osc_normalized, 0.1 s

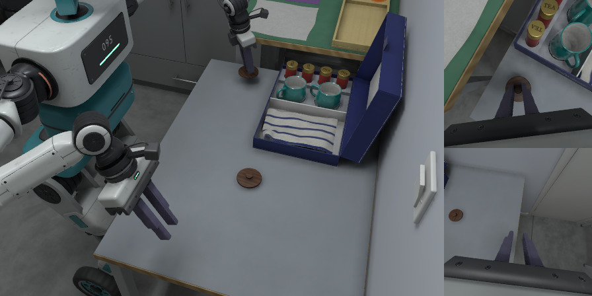R 451 -360 219, 42 1 -91, 0 -100 -1, 26. L 402 438 60, 16 13 -98, 62 -79 0, 20. Base. Camera 717 -773 945, -23 65 -72, 95 32 -1

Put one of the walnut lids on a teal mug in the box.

[0.000, 0.000, 0.000, 0.000, 0.000, 0.000, 0.60, 0.092, -0.041, 0.094, -0.001, -0.003, -0.044, 1.00, 0.000, 0.000, 0.000]
